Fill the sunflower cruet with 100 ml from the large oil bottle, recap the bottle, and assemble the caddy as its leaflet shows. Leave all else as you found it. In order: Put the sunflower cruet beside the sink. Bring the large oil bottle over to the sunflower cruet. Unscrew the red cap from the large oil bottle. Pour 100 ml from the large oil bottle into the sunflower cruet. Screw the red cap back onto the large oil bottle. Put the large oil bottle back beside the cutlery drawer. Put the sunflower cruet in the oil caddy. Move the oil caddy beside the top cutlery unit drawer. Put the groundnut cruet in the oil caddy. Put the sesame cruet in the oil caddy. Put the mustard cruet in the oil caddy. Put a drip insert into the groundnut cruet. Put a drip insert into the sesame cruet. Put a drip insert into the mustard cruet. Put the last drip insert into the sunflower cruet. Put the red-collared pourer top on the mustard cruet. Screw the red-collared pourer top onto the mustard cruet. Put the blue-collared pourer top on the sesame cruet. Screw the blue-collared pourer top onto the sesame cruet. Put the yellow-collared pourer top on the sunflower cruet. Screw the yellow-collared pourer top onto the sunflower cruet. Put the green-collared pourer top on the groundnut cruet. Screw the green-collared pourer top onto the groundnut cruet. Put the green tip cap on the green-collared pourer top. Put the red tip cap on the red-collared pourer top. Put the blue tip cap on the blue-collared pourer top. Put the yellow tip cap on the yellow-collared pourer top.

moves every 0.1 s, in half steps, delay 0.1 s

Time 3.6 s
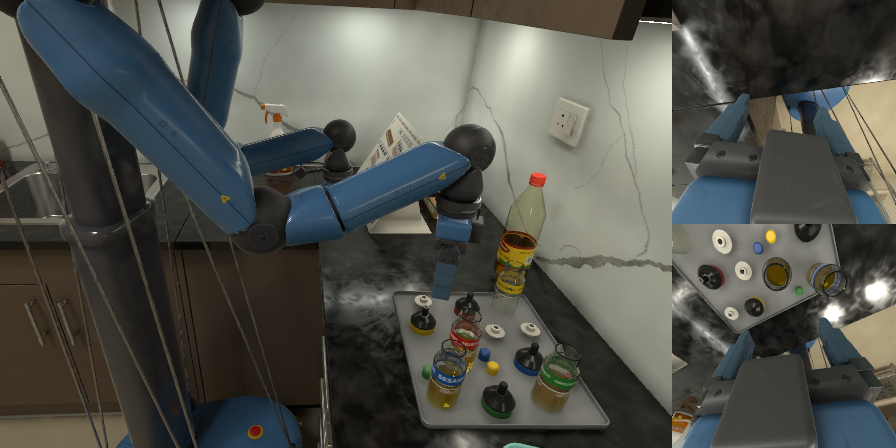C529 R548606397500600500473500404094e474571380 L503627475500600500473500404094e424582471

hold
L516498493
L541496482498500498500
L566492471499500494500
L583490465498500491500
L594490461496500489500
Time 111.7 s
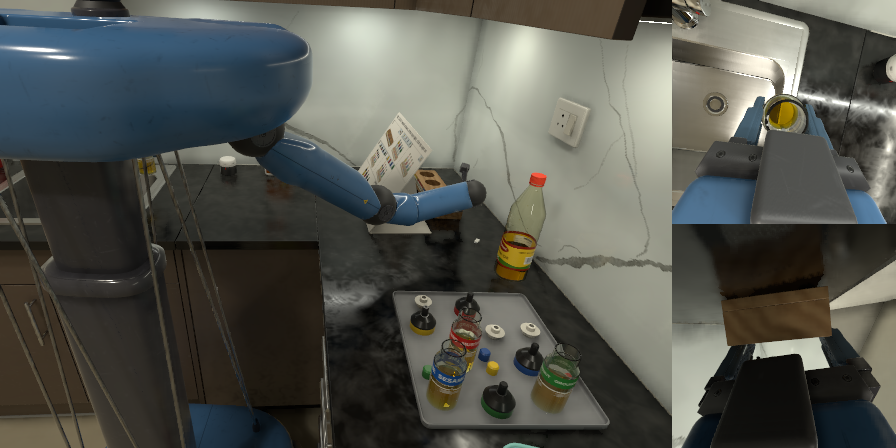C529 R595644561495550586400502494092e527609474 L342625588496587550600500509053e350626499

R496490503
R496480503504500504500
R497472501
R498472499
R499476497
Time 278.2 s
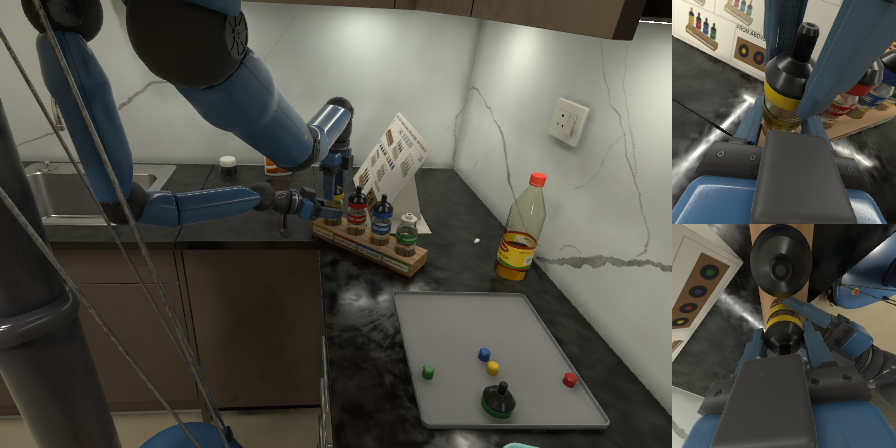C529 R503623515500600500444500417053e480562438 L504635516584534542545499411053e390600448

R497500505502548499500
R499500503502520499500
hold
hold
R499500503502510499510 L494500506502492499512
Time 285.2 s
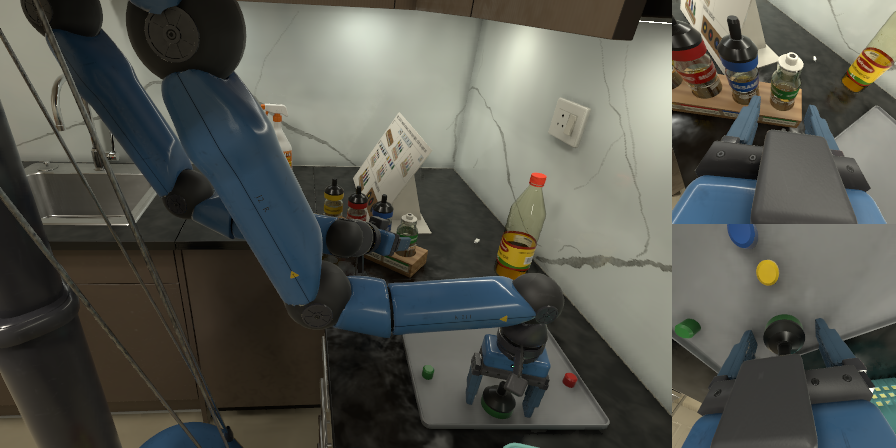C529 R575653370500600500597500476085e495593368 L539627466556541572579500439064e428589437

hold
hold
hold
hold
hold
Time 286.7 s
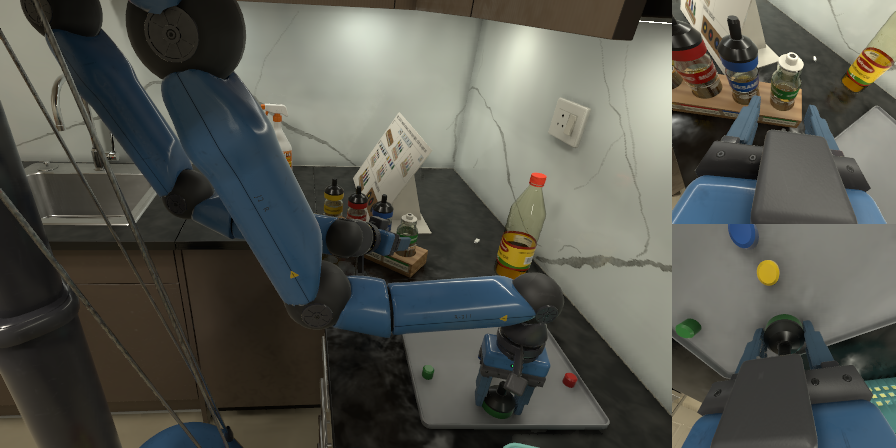C529 R575653370500600500597500476053e495593368 L539627466556541572579500439064e428589437

R493450525500488500500 L452490533499500503500
R486448555500478500500 L433488547495500504500
R479454583500468500500 L421486555494502506500
R476460594498462501500 L416486559492502507500
R475466598501458502500 L416486559492502507500
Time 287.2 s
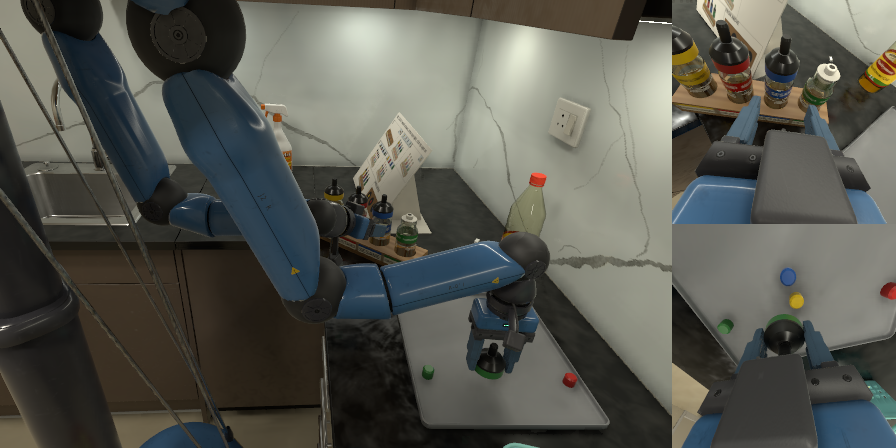C529 R571641385500600500600500497053e493594372 L523624477555546570578500438064e413596442

R477470598501454502500 L419486556492504509500
R479470597501452502500 L419488554490504509500
R477468598502450499500 L417486556490502509500
R477466598502448499500 L415486557490502509500
R477466598501448502500 L417486556490504509500
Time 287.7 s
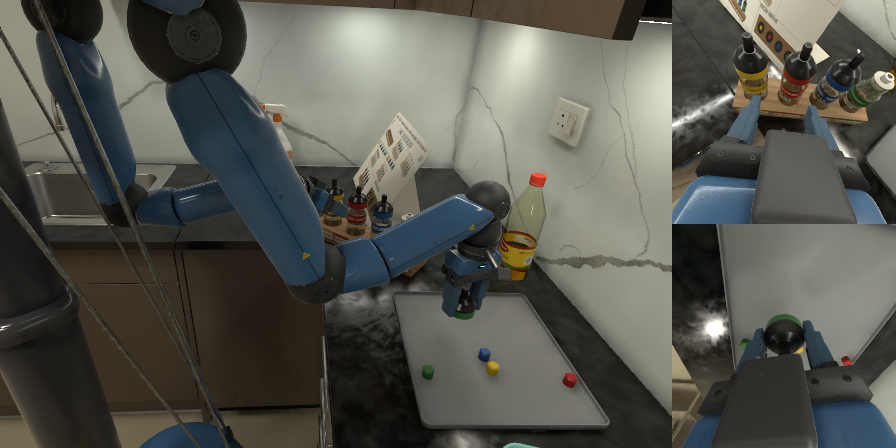C529 R564631415500600500588500547053e494592383 L497619494553558562576501435064e389600445

R475468598501448502500 L417488556489504510500
R477468598502446499500 L417488556489502510500
R477468598502446499500 L417486556491502511500
R477468598501448502500 L417486556491504511500
R477468598501450502500 L417486556490504509500
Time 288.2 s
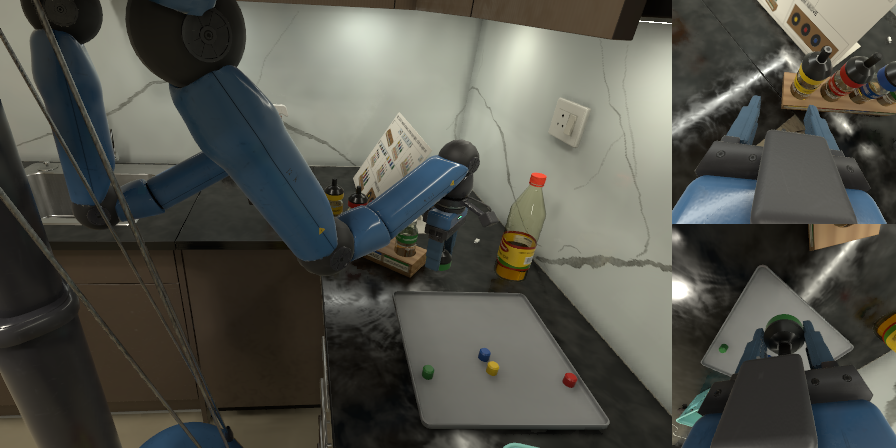C529 R558623440500600499558500582053e497589393 L476616508549568554573501432064e380600442

R477468598500454500500 L415486557490504509500
R477468596502456499500 L417486556490502509500
R476468594502460499500 L421486553492502507500
R478470589500464500500 L426488549494502506500
R482476575500472500500 L438488543496502506500
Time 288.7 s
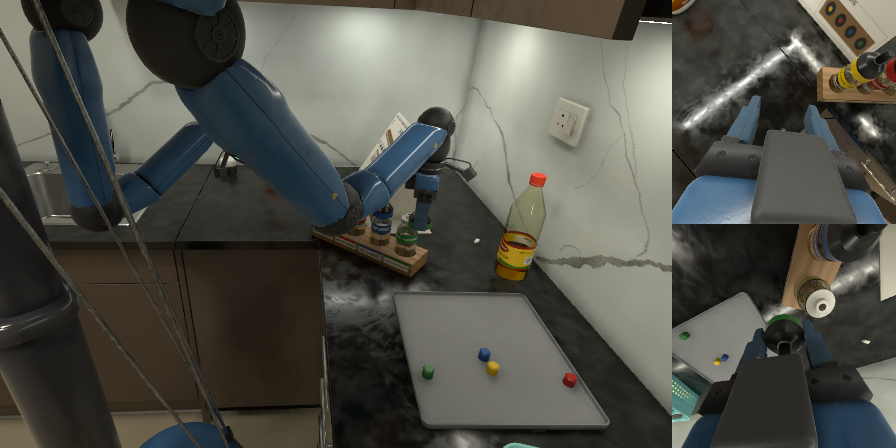C529 R551614469500600499515501599053e500577413 L451612525546577545570500429064e382600440

R487484557502480499500 L452490534496500506500
R491496537503488501500 L466494524
R495504518 L478496516
R498508507500498500500 L486498509
R499504504 L491498505
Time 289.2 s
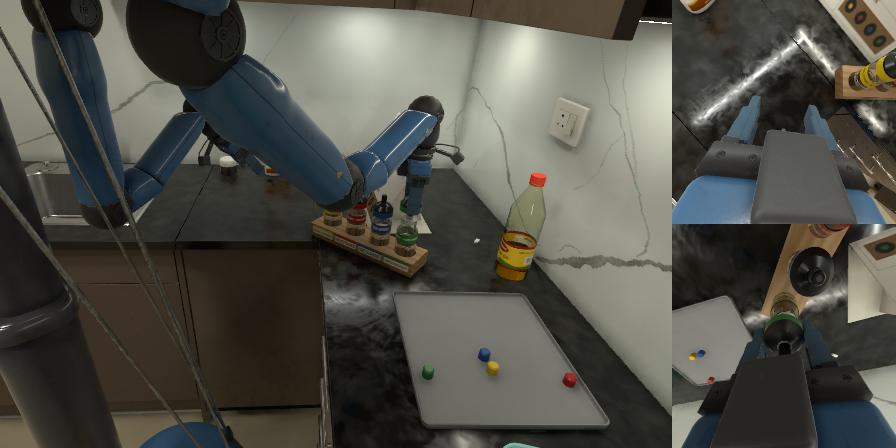C529 R549613479500600499504501600053e501573418 L443610531544579543570500428064e384600443

L494498502
R501500502
L498500501
R500500500
hold
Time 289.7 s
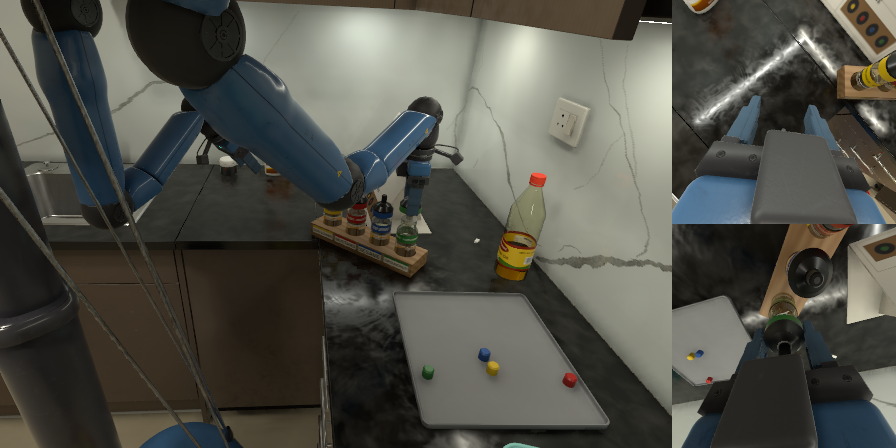C529 R549613479500600499504501600053e501572419 L442610532544579543570500429064e384600443

hold
R499510498 L521504481
R501522496 L546510460502500499500
R501528496502500499500 L564514444505500496500
R501526497 L574516436506498494500
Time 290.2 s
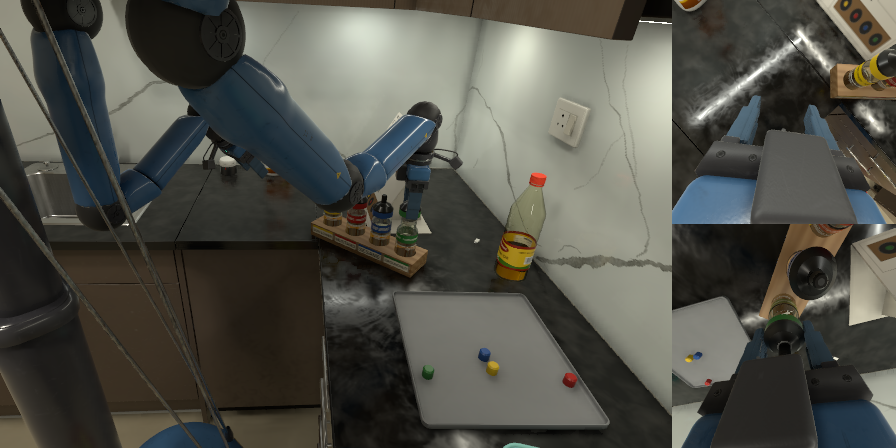C529 R549617479500600499504501600053e501573418 L449612526544578544570501429064e383600441

R499524498 L577516433508496491500
R500518500500508500500 L576516431510496491500
R499510503500548500500 L579516432510498491500
R500508500500592500500 L579518432510498491500
R500508500500612500500 L581518434510496491500
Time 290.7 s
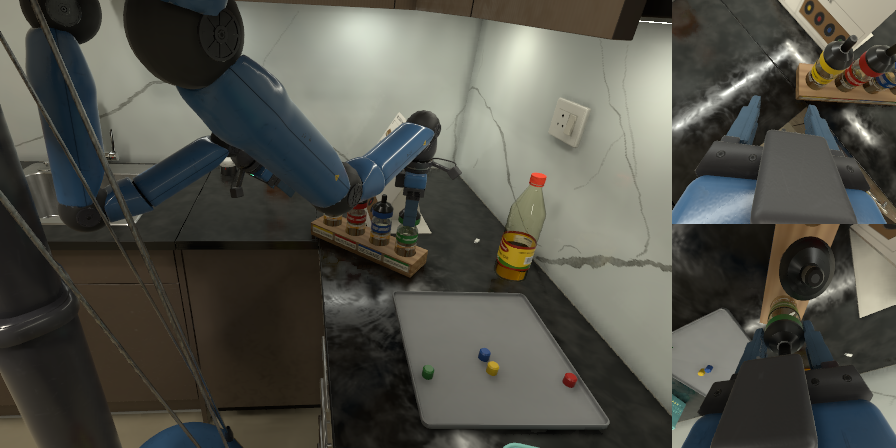C529 R549621479500600500540500592053e500574417 L472617505549569553573502432064e376600440

R500508500500614500500 L581518434510496491500
R500508500500614500500 L581516434510498491500
R500508500500616500500 L581516432511498488500
R500508500500616500500 L581516434511496488500
R498508501500616500500 L582516435510496491500
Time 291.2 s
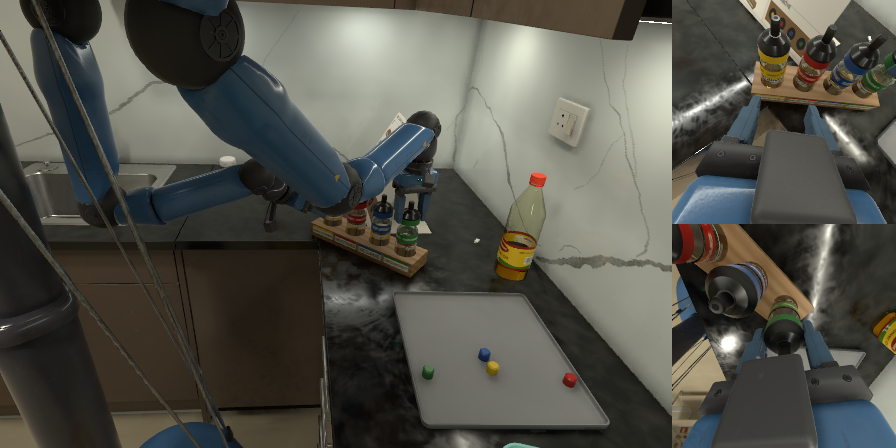C529 R549621479500600500598500517053e500574417 L492621488552559561575501434064e382600444

R500508500500614500500 L586514442510498491500
R500508500500614500500 L591514449510498491500
R500508500500616500500 L596512458508498491500
R498508501500616500500 L598510464508498491500
R498508501500616500500 L597510468508498493500
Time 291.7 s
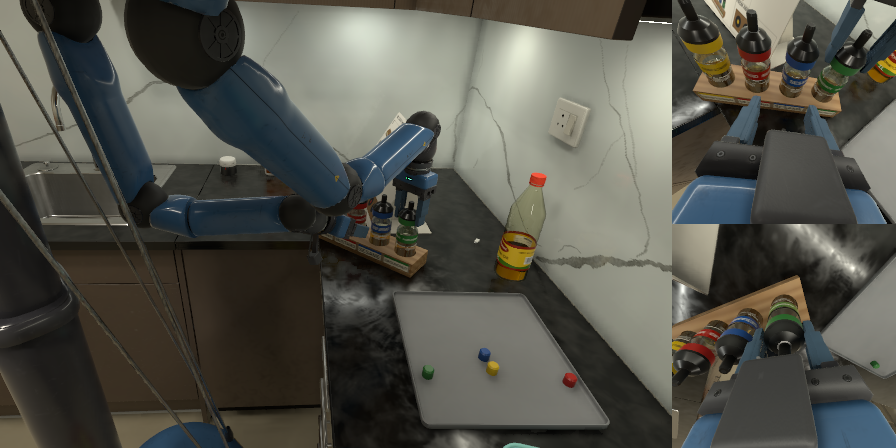C529 R549621479500600500560500420053e500574417 L518625473555548569578501437064e403599443

R498508501500614500500 L591510475506498494500
R500508500501614502500 L579508483504500494500
R500508500501614502500 L563508492503500497500
R498508501500616500500 L545510502
R498508501500616500500 L531512511
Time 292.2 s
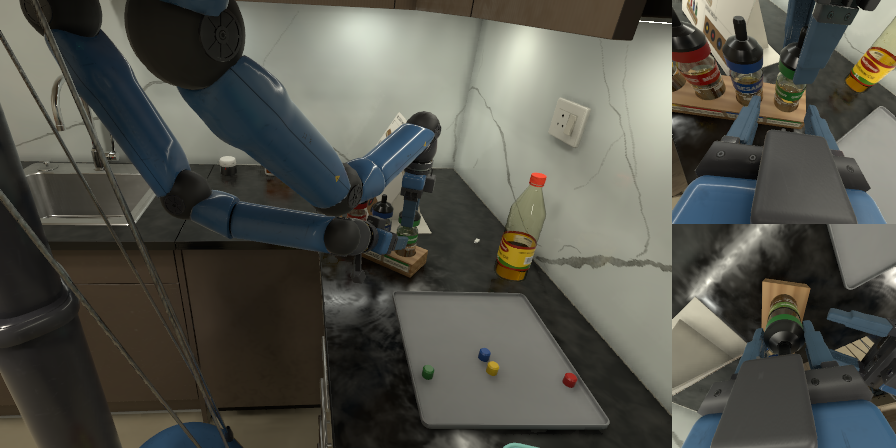C529 R549621479500600500447500415053e500574417 L540628468556541572579500439064e430588438

R498508501500614500500 L516508512
R498508501500606500500
R500508500501568502500
hold
R498508501500504500500
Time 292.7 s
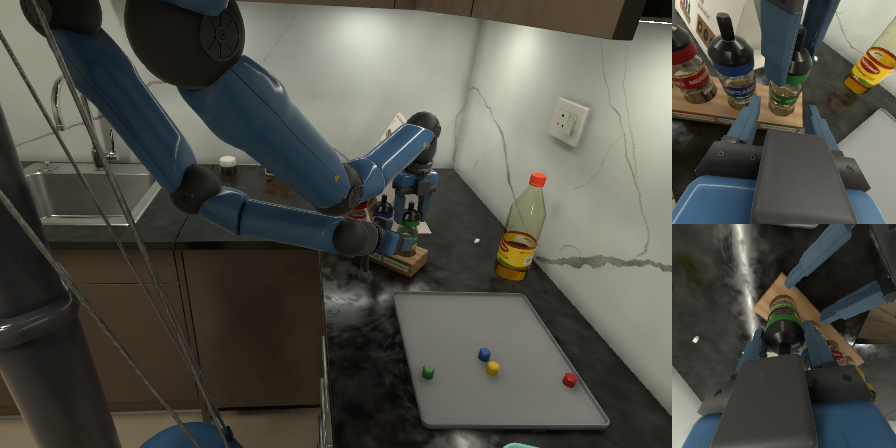C529 R550621479500600500404500473053e500574417 L542629469556541572579500438064e432587438

hold
hold
R500508500501500502510
hold
hold
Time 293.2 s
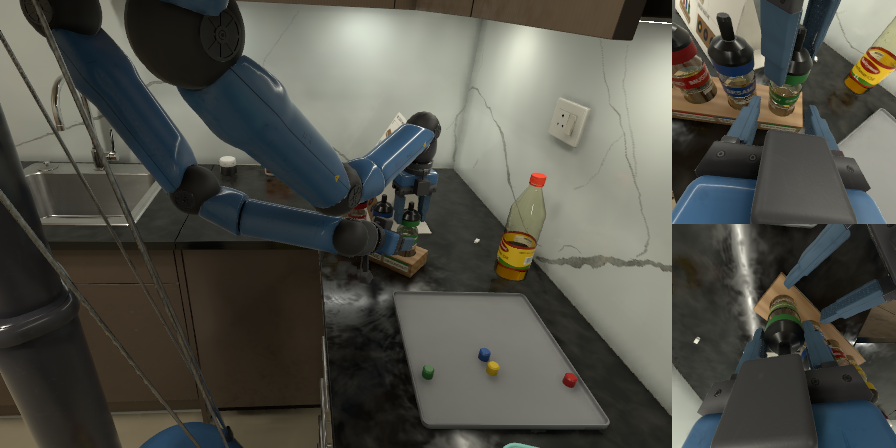C529 R550621479500600500404500473053e500574417 L542629469556541572579500438064e432587438

hold
hold
hold
R498496501500492500500 L500500500
R498494501500452500500 L505504509
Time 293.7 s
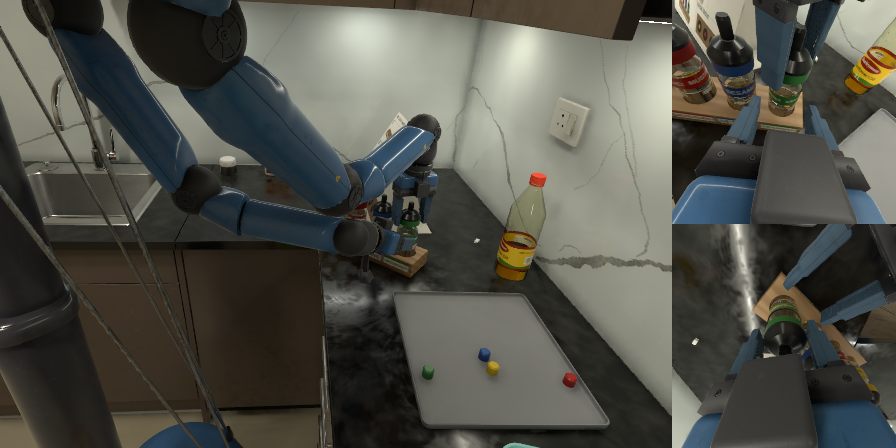C529 R550622479499600500404500472063e500574417 L542629470556542572579500438064e432587438

R500494500500408500500 L512508517
R500496500500390500500 L518512522
R500498500502388499500 L521514525501500497500
R500500500500386500500 L519514525
R500500500500386500500 L516512522500498500500
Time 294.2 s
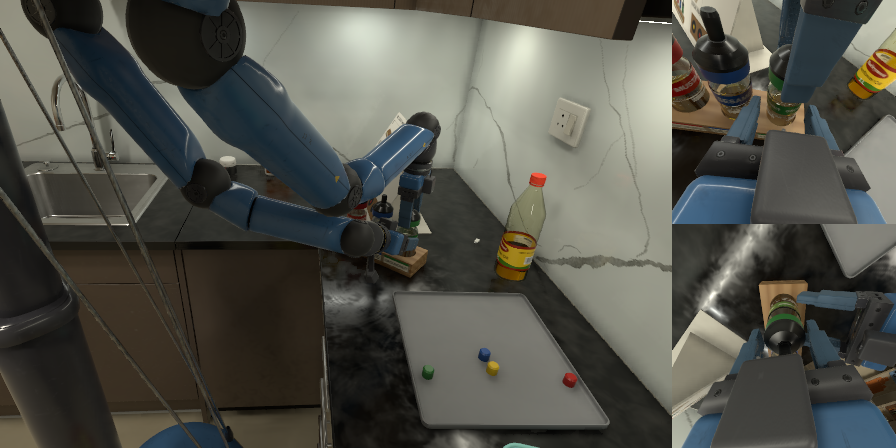C529 R550622479500600500473500404063e500574417 L547632476556540572579500439064e438583440

R500498500500386500500 L515510520
R499500498500388500500 L515510520
R499500498500386500500 L514508517
R500500500500386500500 L511506513
R500500500500386500500 L504504507
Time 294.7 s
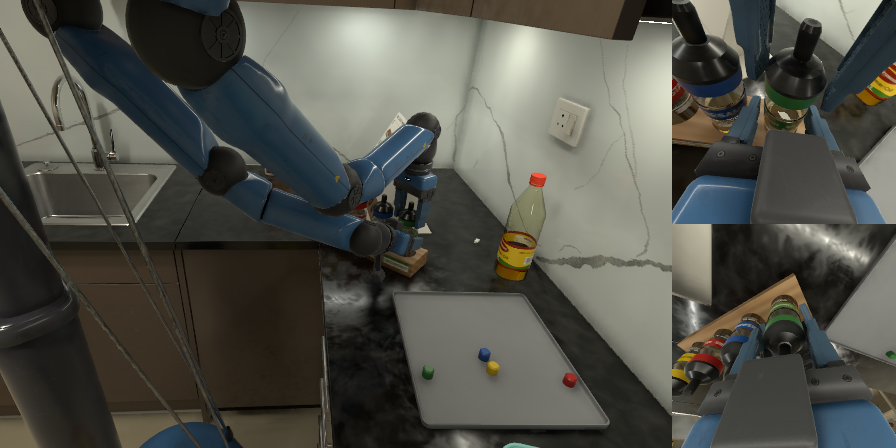C529 R549622479500600500566500425063e500574417 L551635480555540573579500439064e445578441

R498498501500386500500
R498498501500388500500
R498498501500388500500
R499500498500386500500
R499500498500386500500
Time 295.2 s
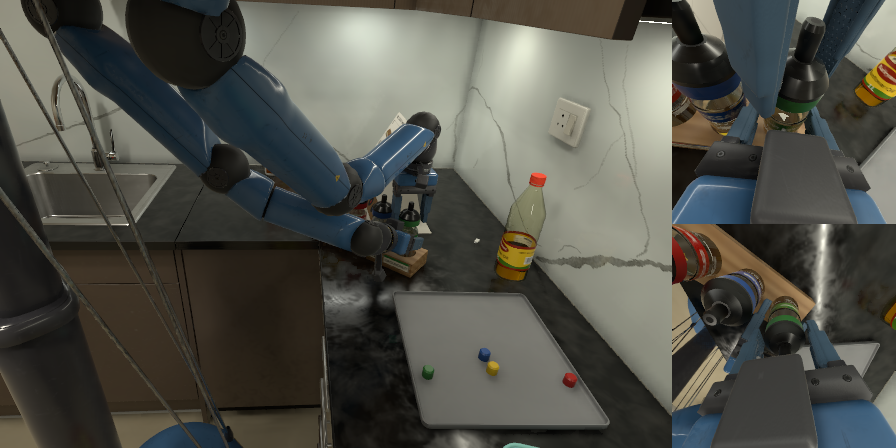C529 R549621479500600500594500535063e500574417 L551635481556541573579500439064e446577442

R500500500500386500500
R500500500500386500500
R500500500502388499500
R500500500502396499485 L500500500500500500482
R500498500500434500500
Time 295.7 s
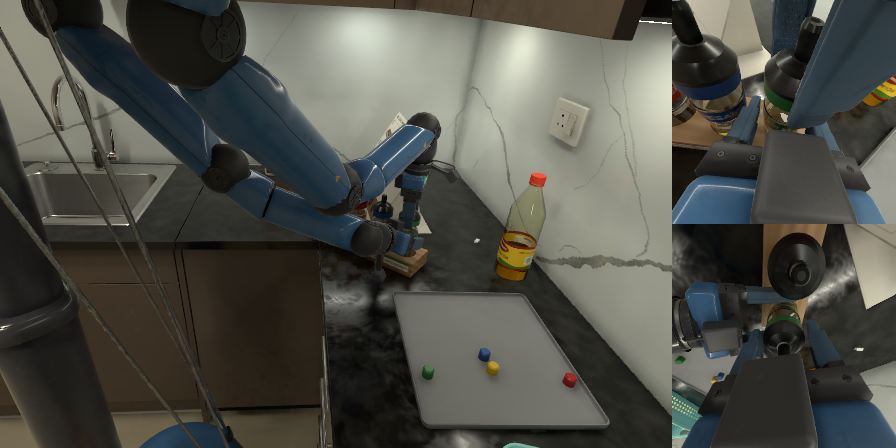C529 R549622479500600500523500597063e500574417 L551635481555541573579500439064e446577442

L500498500
hold
R497500499500500500500
hold
R500500500500508500500
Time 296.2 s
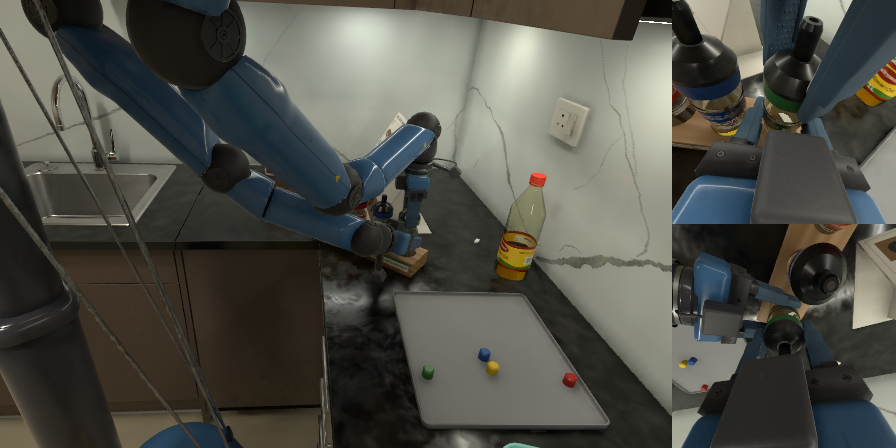C529 R550621479500600500504500600053e500574417 L551635481556540573579500439053e446576442

R500502500500548500494
R500502500500592500500 L498500501500500500490
R500502500500612500500
R500502500500614500500
R498502501500614500500
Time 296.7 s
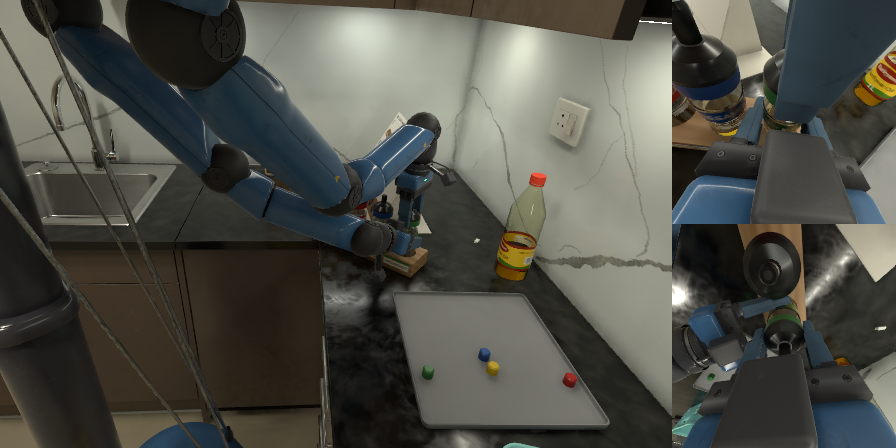C529 R550621479500600500567500574053e500574417 L551635481556541572579500439052e446577442

R498502501500616500500
R500502500500614500500
R500502500501614502500
R500502500501614502500
R500502500501614502500
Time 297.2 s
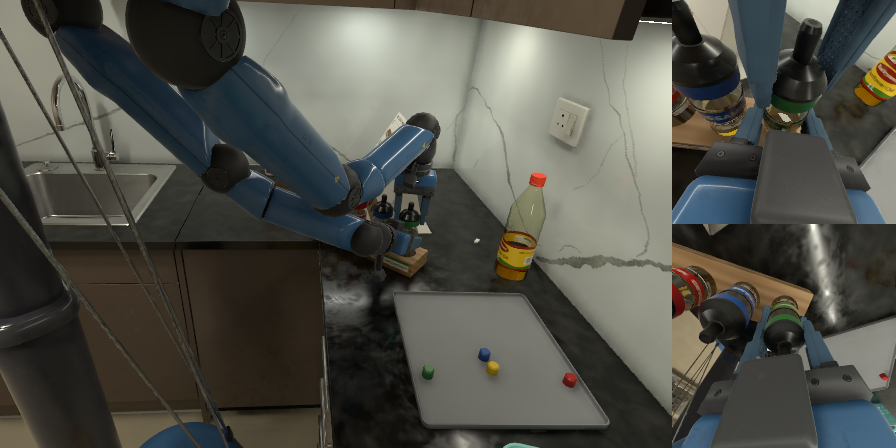C529 R549622479500600500593500463053e500574417 L551635481556540572579500439052e446577442

R500502500501614502500
R501502502501614502500
R501502502501614502500
R500502500500614500500
R500502500500614500500
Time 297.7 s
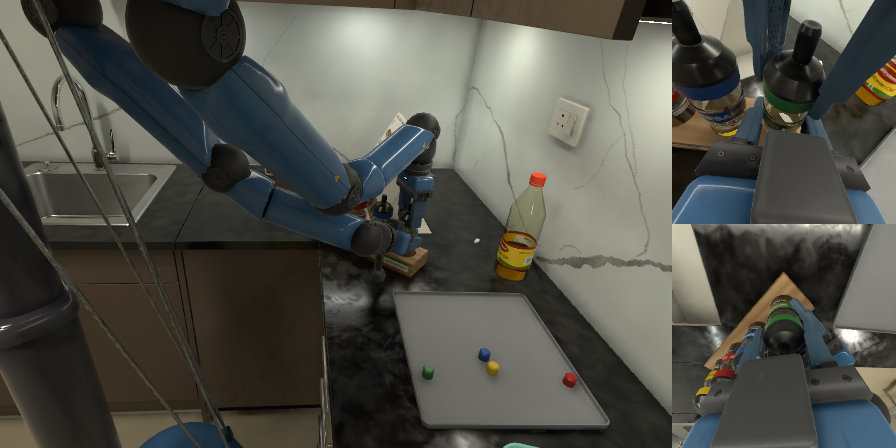C529 R549622479500600499509499400053e500574417 L551635481556541572579500439052e446577442

R500502500503614501500
R500502500502614499500
R500502500500614500500
R500502500500614500500
R500502500502606499500
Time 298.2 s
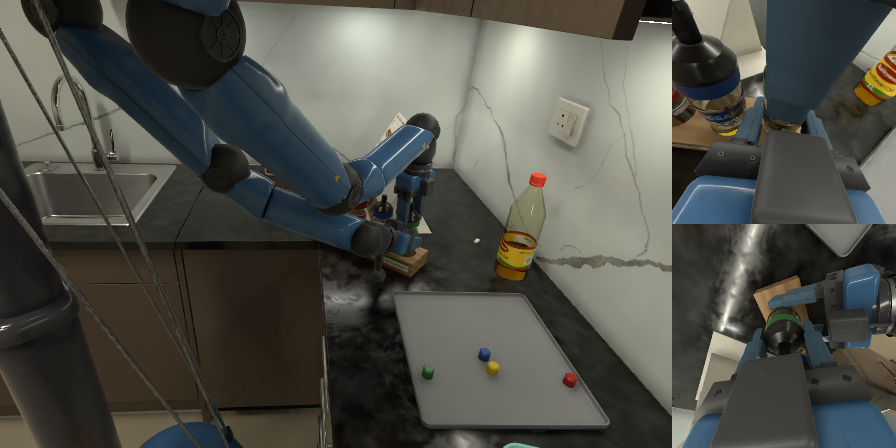C529 R549622479500600499422500438053e500574417 L551635481556540572579500439052e446577442

R500502500502564499500
R500502500500522500500
hold
hold
R500502500502500499510
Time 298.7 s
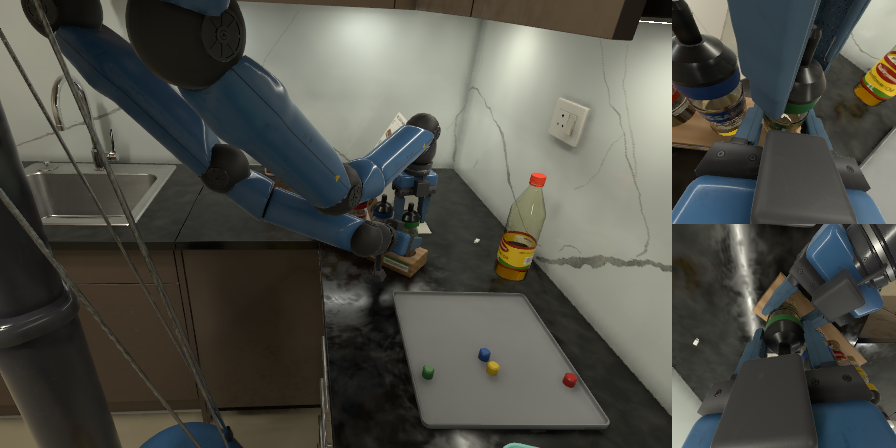C529 R549622479500600500404500474053e500574417 L551635481556540572579500439052e446577442

hold
hold
R500500500500498500500
R500498500500490500500
R500498500500450500500
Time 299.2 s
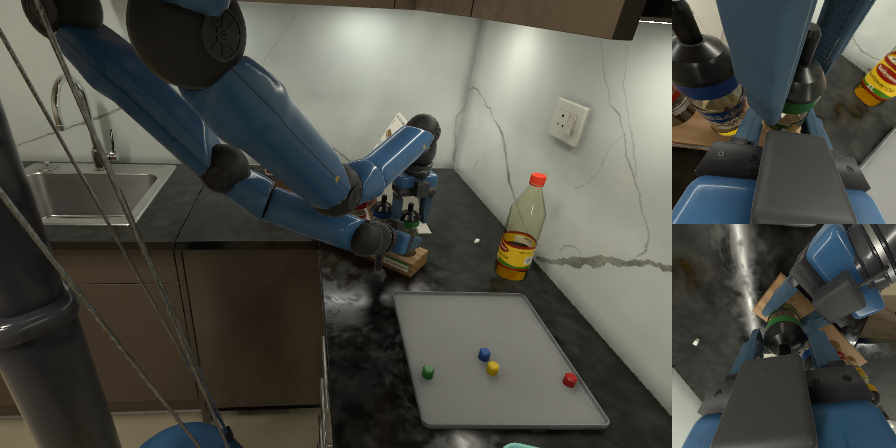C529 R550622479500600500404500471063e500574417 L551635481556540573579500439052e446577442

R498498501500408500500
R499498503500390500500
R498500501500386500500
R500500500500386500500
R500498500500388500500
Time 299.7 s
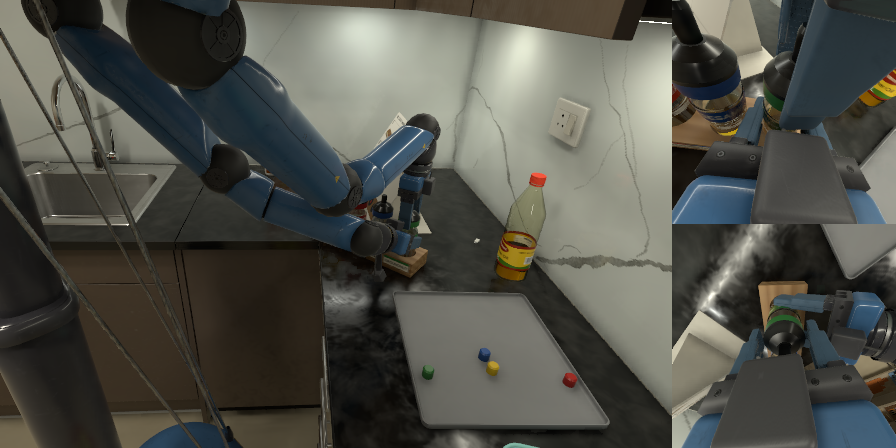C529 R549622479500600500463500407063e500574417 L551635481556540573579500439052e446577442

R500498500500388500500
R500500500500386500500
R498500501500386500500
R498498501500386500500
R498498501500386500500
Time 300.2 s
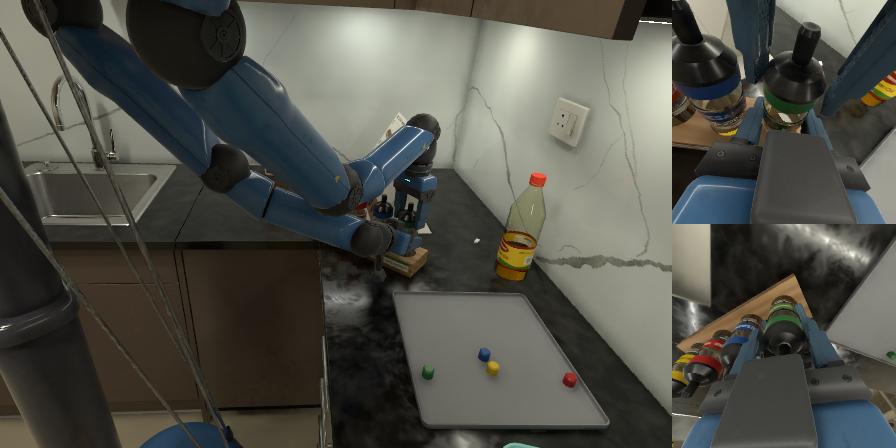C529 R549622479500600500566500425063e500574417 L551635481556540573579500439052e446577442

R500500500500386500500
R500500500500388500500
R500500500500388500500
R500498500500386500500
R500498500500386500500
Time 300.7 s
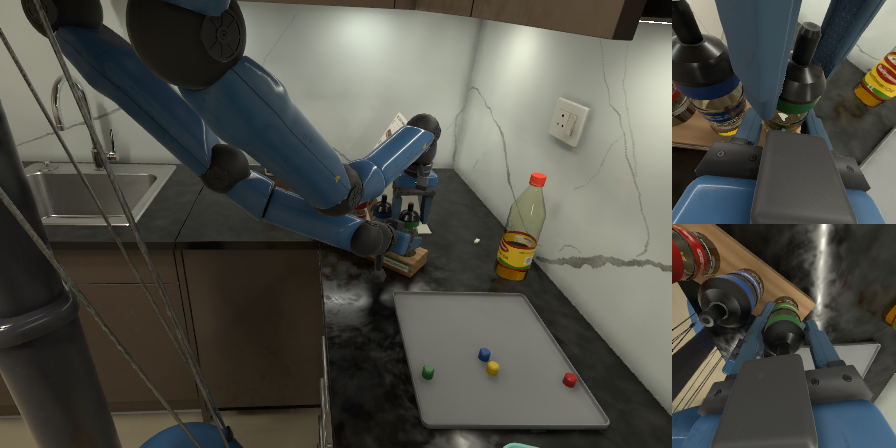C529 R550622479500600500597500524063e500574417 L551635481556540573579500439052e446577442

R498500501500386500500
R498500501500386500500
R498498501500386500500
R500498500502394499486
R500500500502436499500
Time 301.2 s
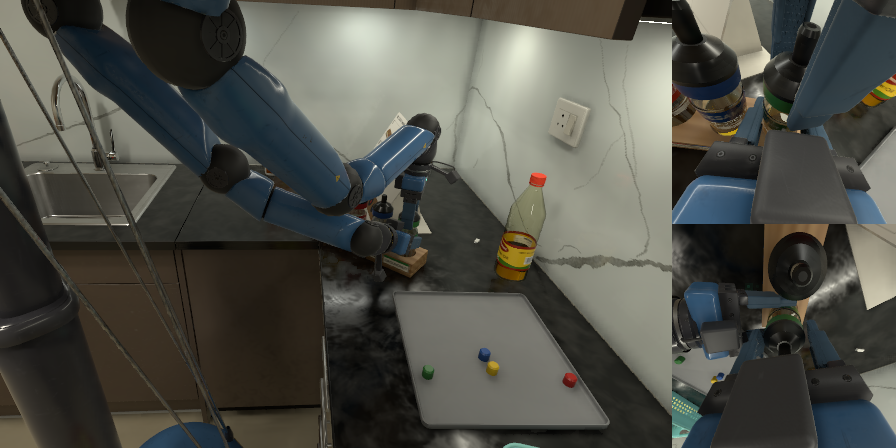C529 R549622479499600500523500597063e500574417 L551635481556540573579500439052e446577442

R500500500499480498500
hold
R498500501500500500500
hold
R500500500500508500494 L500500500
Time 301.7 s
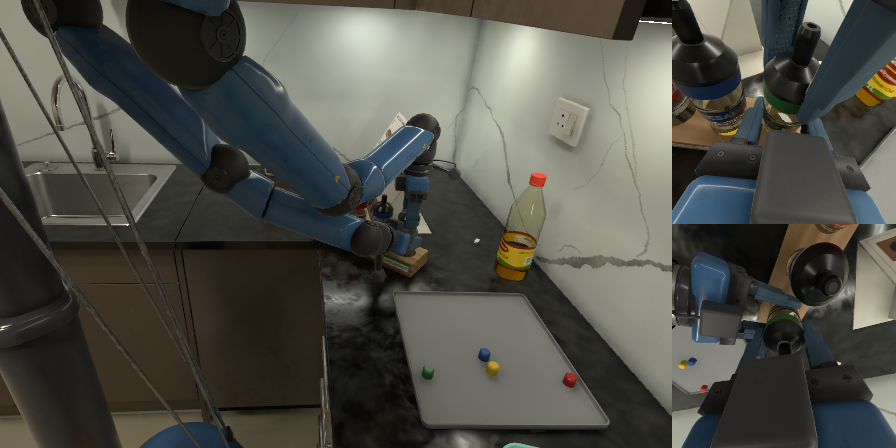C529 R550622479500600500504500600053e500574417 L551635481556540573579499439052e446577442

R500500500500548500500
R498500501500592500500
R498502501500610500500
R498502501500614500500
R498502501500614500500
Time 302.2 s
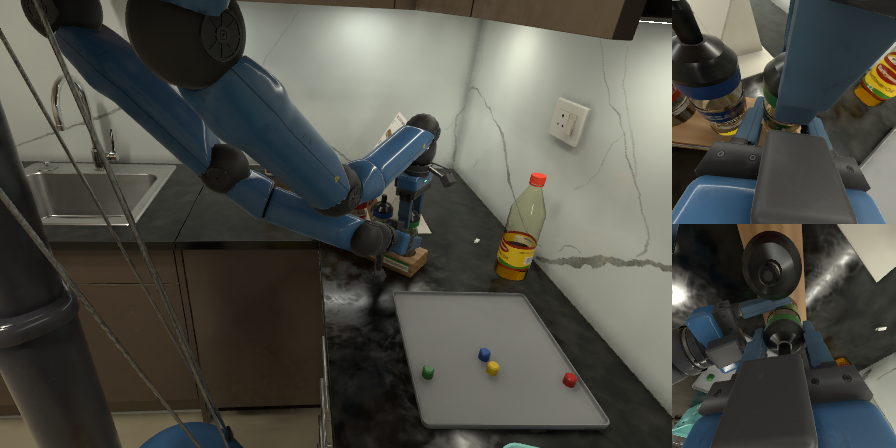C529 R550622479500600500568500574053e500574417 L551635481556540573579500439052e446577442

R498500501501612502500
R501500502501614502500
R499500503501614502500
R499500503501614502500
R499502503501614502500
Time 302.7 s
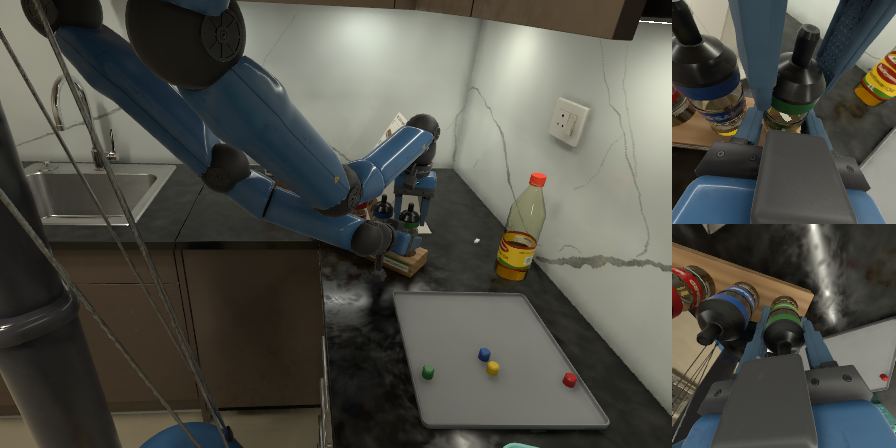C529 R549622479501600500596499473053e500574417 L551635481556541572579500439052e446576442

R501502502501614502500
R501502502501614502500
R501502502501614502500
R500502500503614501500
R500500500503614501500
